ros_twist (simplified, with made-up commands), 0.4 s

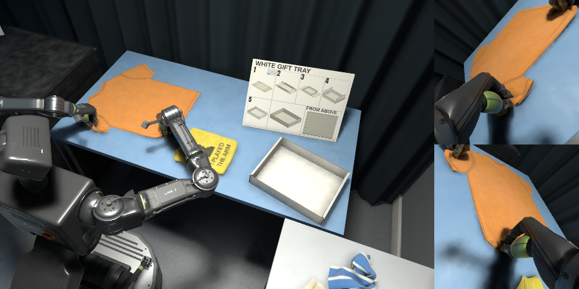R 532 -131 817, 0 -1 -100, 70 71 0, 0, tips 14 41 125, 21 52 126, 7 51 126, -12 47 122, -27 49 109. L 452 189 816, 1 1 -100, -97 24 -1, 0, tips 14 -41 125, 22 -52 126, 2 -50 126, -12 -47 121, -28 -49 109. Base. Camera -270 -669 1892, 59 21 -78, 36 -93 1

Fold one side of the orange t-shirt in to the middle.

right_twist: {linear: {x: 0.006, y: 0.002, z: 0.029}, angular: {x: -0.04, y: 0.06, z: -0.18}}
right_gripper: {position: 0.000}
right_thumb: {thumb_x: 0.000, thumb_y: 0.000, thumb_z: 0.000}
right_index: {index_x: 0.000, index_y: 0.000, index_z: 0.000}
right_middle: {middle_x: 0.000, middle_y: 0.000, middle_z: 0.000}
right_ring: {ring_x: 0.000, ring_y: 0.000, ring_z: 0.000}
right_little: {little_x: 0.000, little_y: 0.000, little_z: 0.000}
left_twist: {linear: {x: 0.014, y: 0.000, z: 0.067}, angular: {x: 0.01, y: 0.09, z: 0.10}}
left_gripper: {position: 0.000}
left_thumb: {thumb_x: 0.000, thumb_y: 0.000, thumb_z: 0.000}
left_index: {index_x: 0.000, index_y: 0.000, index_z: 0.000}
left_middle: {middle_x: 0.000, middle_y: 0.000, middle_z: 0.000}
left_ring: {ring_x: 0.000, ring_y: 0.000, ring_z: 0.000}
left_little: {little_x: 0.000, little_y: 0.000, little_z: 0.000}
cmd_vel: {linear: {x: 0.000, y: 0.000}, angular: {z: 0.000}}
